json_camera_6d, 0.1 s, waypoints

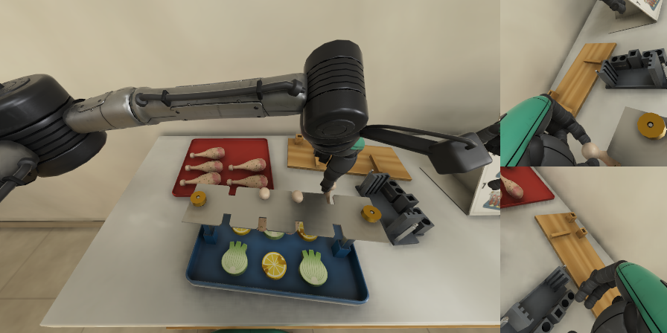R 416 11 324, 0 73 69, -33 -65 68, 35, tips 15 22 124, 23 72 125, 6 71 125, -10 40 66, -21 39 60. L 154 28 343, 0 72 70, -67 52 -53, 9, tips 15 -29 124, 15 -61 126, 7 -45 63, -10 -43 56, -22 -41 51. Base. Head 0 34. Camera 444, 0 -72 -69
{"right": {"position": [0.416, 0.011, 0.324], "rotation": [-0.944, 0.226, -0.240, -0.329, -0.650, 0.685], "gripper": 0.035, "thumb": [0.015, 0.022, 0.124], "index": [0.023, 0.072, 0.125], "middle": [0.006, 0.071, 0.125], "ring": [-0.010, 0.040, 0.066], "little": [-0.021, 0.039, 0.060]}, "left": {"position": [0.154, 0.028, 0.343], "rotation": [0.742, 0.466, -0.482, -0.671, 0.516, -0.533], "gripper": 0.009, "thumb": [0.015, -0.029, 0.124], "index": [0.015, -0.061, 0.126], "middle": [0.007, -0.045, 0.063], "ring": [-0.010, -0.043, 0.056], "little": [-0.022, -0.041, 0.051]}, "base": [0.000, 0.000, 0.000], "head": [0.002, 0.601]}

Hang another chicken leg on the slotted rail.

{"right": {"position": [0.416, 0.011, 0.324], "rotation": [-0.946, 0.223, -0.236, -0.325, -0.651, 0.686], "gripper": 0.035, "thumb": [0.015, 0.021, 0.124], "index": [0.023, 0.072, 0.125], "middle": [0.006, 0.072, 0.125], "ring": [-0.010, 0.040, 0.066], "little": [-0.021, 0.039, 0.060]}, "left": {"position": [0.154, 0.032, 0.341], "rotation": [0.743, 0.462, -0.484, -0.669, 0.515, -0.536], "gripper": 0.000, "thumb": [0.016, -0.040, 0.121], "index": [0.018, -0.049, 0.122], "middle": [0.006, -0.045, 0.063], "ring": [-0.010, -0.043, 0.056], "little": [-0.021, -0.040, 0.053]}, "base": [0.000, 0.000, 0.000], "head": [-0.001, 0.601]}
